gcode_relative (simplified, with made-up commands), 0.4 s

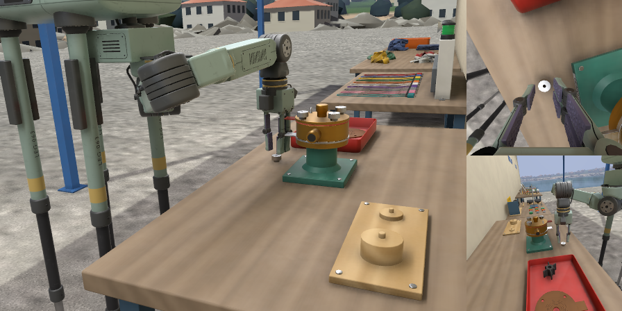R 528 72 46, 0 0 -100, 95 -30 0, 33. Base. Camera 901 -967 350, -41 86 -29, 91 42 -5

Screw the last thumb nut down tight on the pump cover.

G91 G1 X0.1 Y-0.6 Z-18.8 A0.0 B0.0 C-0.5 S33.1
